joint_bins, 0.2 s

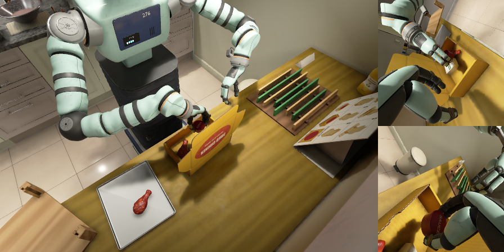R joints 62 38 -50 105 87 -74 -10, 496 -5 839, 29 1 -96, -6 100 -1, 37, tips 13 11 104, 18 62 105, 4 60 105. L joints 46 53 -26 119 94 -83 -7, 500 144 894, 34 3 -94, -16 99 -3, 40, tips 13 -13 104, 18 -65 105, 4 -65 106. Torso joints 187. Base. Camera 822 -278 1445, -47 33 -82, 60 80 -3

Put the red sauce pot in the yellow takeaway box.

128 123 125 126 124 129 127 71 127 126 129 128 129 128 128 128 128 128 128 128 128 128 128 128 125 128 128 128 128 128 128 128 128 128 128 128 128 128
